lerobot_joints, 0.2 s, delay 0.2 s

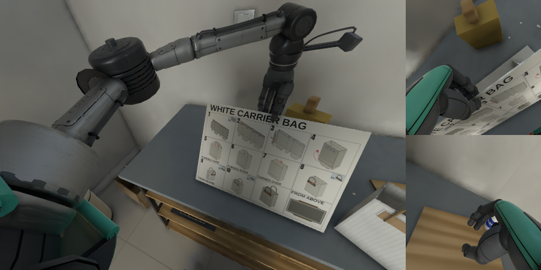R joints 74 97 -77 105 90 -26 13, 522 -450 173, 25 18 -95, 97 -4 25, 34, tips 15 22 124, 24 71 125, 6 71 125, -10 40 66, -21 39 60. L joints 109 25 -89 77 90 -92 51, 549 64 264, -46 1 -89, -89 1 46, 0, tips 15 -40 124, 21 -53 125, 5 -53 126, -13 -53 120, -28 -50 109. Torso joints 222. Base. Head 30 34. Camera 143 44 529, 63 42 -66, 50 -87 -8
{"right_j1.pos": 74.3, "right_j2.pos": 96.9, "right_j3.pos": -77.2, "right_j4.pos": 105.3, "right_j5.pos": 89.9, "right_j6.pos": -25.8, "right_j7.pos": 13.2, "right_grip.pos": 36, "right_thumb_x.pos": 14.8, "right_thumb_y.pos": 21.9, "right_thumb_z.pos": 124.2, "right_index_x.pos": 23.9, "right_index_y.pos": 71.0, "right_index_z.pos": 125.2, "right_middle_x.pos": 6.5, "right_middle_y.pos": 71.1, "right_middle_z.pos": 125.3, "right_ring_x.pos": -9.8, "right_ring_y.pos": 40.2, "right_ring_z.pos": 65.9, "right_little_x.pos": -21.4, "right_little_y.pos": 39.2, "right_little_z.pos": 59.8, "left_j1.pos": 108.9, "left_j2.pos": 25.3, "left_j3.pos": -88.7, "left_j4.pos": 77.4, "left_j5.pos": 90.1, "left_j6.pos": -91.8, "left_j7.pos": 51.3, "left_grip.pos": 0, "left_thumb_x.pos": 15.4, "left_thumb_y.pos": -40.4, "left_thumb_z.pos": 123.8, "left_index_x.pos": 21.0, "left_index_y.pos": -53.3, "left_index_z.pos": 125.1, "left_middle_x.pos": 4.7, "left_middle_y.pos": -52.7, "left_middle_z.pos": 125.6, "left_ring_x.pos": -12.6, "left_ring_y.pos": -53.4, "left_ring_z.pos": 120.5, "left_little_x.pos": -27.7, "left_little_y.pos": -49.6, "left_little_z.pos": 108.8, "t1.pos": 222.0, "forward.pos": 0.0, "left.pos": 0.0, "turn_left.pos": 0.0, "pan.pos": 30.1, "tilt.pos": 34.0}

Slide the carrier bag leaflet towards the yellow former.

{"right_j1.pos": 74.3, "right_j2.pos": 97.0, "right_j3.pos": -77.2, "right_j4.pos": 105.3, "right_j5.pos": 89.9, "right_j6.pos": -25.8, "right_j7.pos": 13.2, "right_grip.pos": 35, "right_thumb_x.pos": 14.9, "right_thumb_y.pos": 22.5, "right_thumb_z.pos": 123.9, "right_index_x.pos": 23.9, "right_index_y.pos": 71.4, "right_index_z.pos": 125.2, "right_middle_x.pos": 6.4, "right_middle_y.pos": 71.1, "right_middle_z.pos": 125.3, "right_ring_x.pos": -9.9, "right_ring_y.pos": 40.4, "right_ring_z.pos": 65.8, "right_little_x.pos": -21.2, "right_little_y.pos": 39.2, "right_little_z.pos": 59.8, "left_j1.pos": 108.4, "left_j2.pos": 25.6, "left_j3.pos": -88.8, "left_j4.pos": 78.0, "left_j5.pos": 89.8, "left_j6.pos": -91.3, "left_j7.pos": 51.8, "left_grip.pos": 0, "left_thumb_x.pos": 15.5, "left_thumb_y.pos": -39.1, "left_thumb_z.pos": 123.9, "left_index_x.pos": 20.8, "left_index_y.pos": -54.6, "left_index_z.pos": 125.2, "left_middle_x.pos": 4.6, "left_middle_y.pos": -53.8, "left_middle_z.pos": 125.6, "left_ring_x.pos": -12.6, "left_ring_y.pos": -54.9, "left_ring_z.pos": 120.4, "left_little_x.pos": -27.7, "left_little_y.pos": -51.2, "left_little_z.pos": 108.8, "t1.pos": 222.0, "forward.pos": 0.0, "left.pos": 0.1, "turn_left.pos": 0.0, "pan.pos": 30.1, "tilt.pos": 34.0}
